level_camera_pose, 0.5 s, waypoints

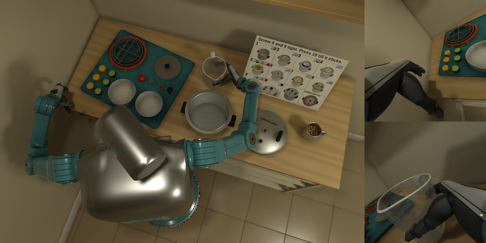R 112 1325 680, -90 43 12, 12 -3 99, 96, tips 18 -15 122, 21 104 124, 4 102 125. L -603 1193 494, -1 100 0, 28 0 -96, 96, tips 15 12 123, 21 -106 124, 4 -106 125. Base. Camera 1395, -5 95 30, 100 5 0
R528831420410543512512497599096t500500500i500500500m500500500 L349798373499600500528500404096t500500500i500500500m500500500 B500500500

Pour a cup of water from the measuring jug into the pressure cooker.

R528831420410542512512497599088t498521504i500483503m500486500
